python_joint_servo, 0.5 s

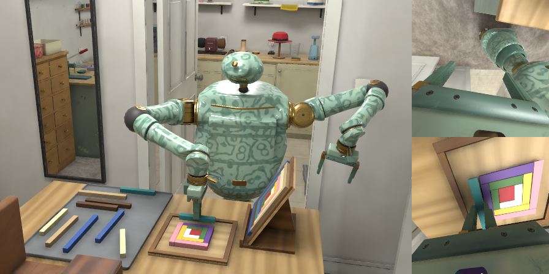R joints 112 32 -112 97 125 -88 6, 515 -152 57, -1 0 -100, 99 -14 -1, 16. L joints 30 112 -27 138 142 -91 47, 259 361 111, -22 -15 -96, -21 -96 19, 110. Torso joints 277. Base. Camera 1842 -63 806, -94 -5 -33, -6 100 2
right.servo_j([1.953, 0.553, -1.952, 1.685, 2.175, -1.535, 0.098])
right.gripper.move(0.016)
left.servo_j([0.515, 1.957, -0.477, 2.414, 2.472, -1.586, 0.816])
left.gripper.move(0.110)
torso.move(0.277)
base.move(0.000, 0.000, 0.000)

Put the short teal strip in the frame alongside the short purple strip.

right.servo_j([1.925, 0.552, -1.955, 1.686, 2.129, -1.509, 0.095])
right.gripper.move(0.009)
